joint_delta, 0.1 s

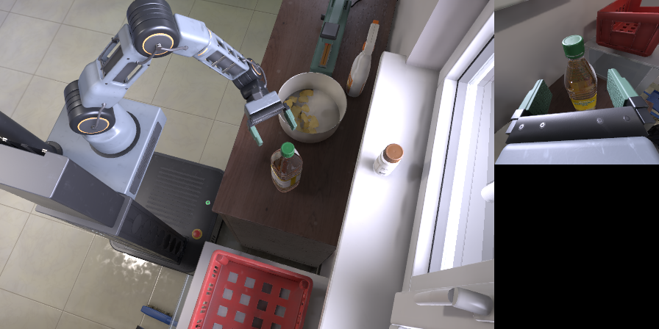R joints 55 42 111 -92 76 -29, 166 -472 236, -72 -67 -20, -69 73 2, 94. Torso joints 583. Camera -267 -595 1237, 30 16 -94, 29 -95 -7

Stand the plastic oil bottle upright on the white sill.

R494527498492514537500
